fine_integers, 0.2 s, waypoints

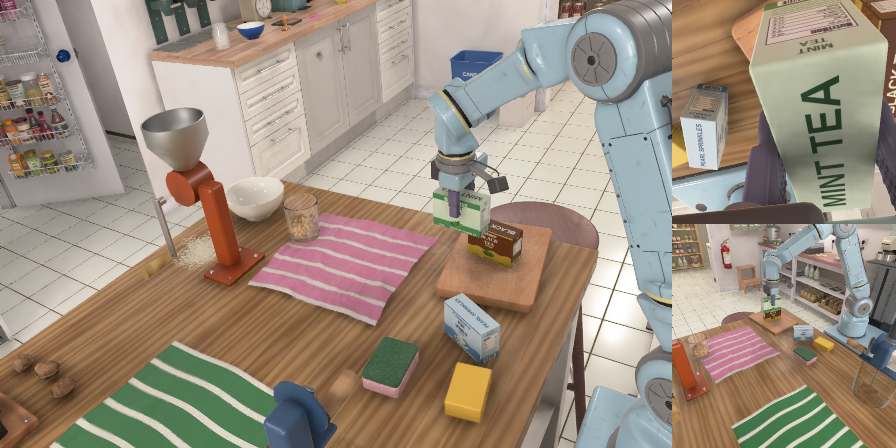R 469 -217 1078, 0 0 -100, -13 -99 0, 39. Camera 122 600 1624, 51 -67 -53, -83 -54 -11
46928,-21682,107843,-31352,1971,-63,3922

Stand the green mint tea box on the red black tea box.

44296,-25682,108281,-31340,2454,59,3552
